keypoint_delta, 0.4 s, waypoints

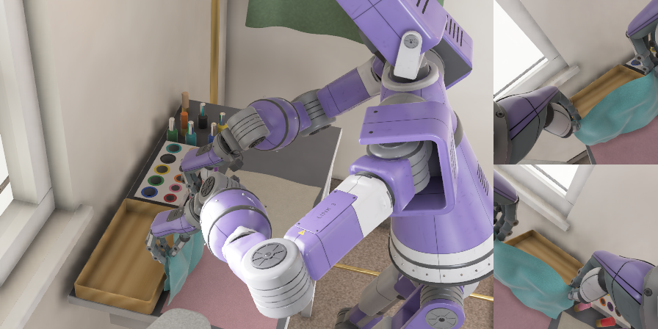R -62 1130 1280, 0 100 0, -97 0 25, 0, tips 16 39 126, 23 51 126, 4 50 125, -13 47 122. L -102 1130 1101, 0 100 0, 97 0 -25, 0, tips 15 -49 122, 21 -62 125, 4 -66 125, -12 -60 122. Base. Camera 1281, 3 63 78, 100 -4 0

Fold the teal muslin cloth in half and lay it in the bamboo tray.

R486526503491500503491499503t500521492i497488495m500495497r500501500 L485526504491501503491500504t503492497i499508497m500501500r500500500 B500500500
